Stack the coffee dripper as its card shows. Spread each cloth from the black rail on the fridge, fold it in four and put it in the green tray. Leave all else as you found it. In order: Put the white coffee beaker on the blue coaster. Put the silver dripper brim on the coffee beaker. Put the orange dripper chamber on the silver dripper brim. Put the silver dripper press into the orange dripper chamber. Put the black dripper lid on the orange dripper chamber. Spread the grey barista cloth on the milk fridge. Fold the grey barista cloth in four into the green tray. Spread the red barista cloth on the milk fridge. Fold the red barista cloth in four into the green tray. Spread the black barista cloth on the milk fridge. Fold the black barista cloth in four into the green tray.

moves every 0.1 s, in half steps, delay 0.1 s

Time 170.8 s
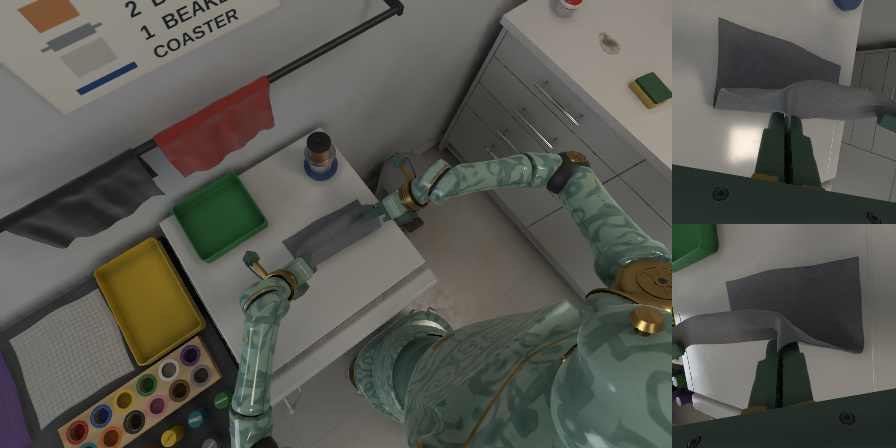C572 R521708320439579493564555554002e626673333 L484708294529578555573444540003e463688195

R518524481488508496500 L512524474491492493500
R523528475490504497500 L515528471493494492500
R525530470492502496500 L519530465494498494500
R528534466494500494500 L522532460492502496500
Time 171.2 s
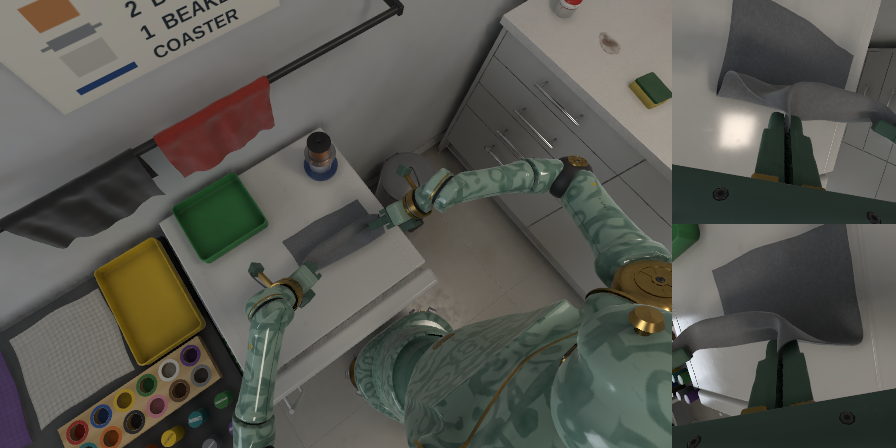C572 R525714314440579489567558547002e630676331 L488714289532579552568442546003e464689190

R529536464495496493500 L523536458494504496500
R531536461496496495500 L523538458495504498500
R531536461494496496500 L523536458493504498500e514508467
R531536463494496494500 L525536457492504496500
